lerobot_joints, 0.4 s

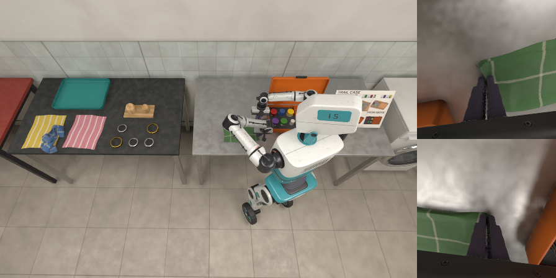R joints 82 12 -101 68 103 -74 -103, 471 -9 16, -21 16 -97, -40 -91 -6, 5. L joints 94 15 -119 116 64 -64 86, 383 26 16, 26 -5 -96, 40 91 6, 5. Torso joints 385. Base. Camera -272 708 1530, 45 -19 -87, -40 -92 -1
{"right_j1.pos": 82.1, "right_j2.pos": 11.6, "right_j3.pos": -101.4, "right_j4.pos": 68.4, "right_j5.pos": 103.2, "right_j6.pos": -74.4, "right_j7.pos": -103.1, "right_grip.pos": 4, "left_j1.pos": 94.4, "left_j2.pos": 14.9, "left_j3.pos": -119.0, "left_j4.pos": 116.1, "left_j5.pos": 64.1, "left_j6.pos": -64.4, "left_j7.pos": 85.6, "left_grip.pos": 4, "t1.pos": 384.8, "forward.pos": 0.0, "left.pos": 0.0, "turn_left.pos": 0.0}

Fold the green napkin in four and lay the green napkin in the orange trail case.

{"right_j1.pos": 82.0, "right_j2.pos": 11.0, "right_j3.pos": -101.1, "right_j4.pos": 67.3, "right_j5.pos": 103.6, "right_j6.pos": -75.1, "right_j7.pos": -103.6, "right_grip.pos": 5, "left_j1.pos": 94.7, "left_j2.pos": 16.0, "left_j3.pos": -119.0, "left_j4.pos": 116.9, "left_j5.pos": 63.7, "left_j6.pos": -64.1, "left_j7.pos": 85.4, "left_grip.pos": 5, "t1.pos": 384.6, "forward.pos": -0.1, "left.pos": 0.0, "turn_left.pos": 0.0}
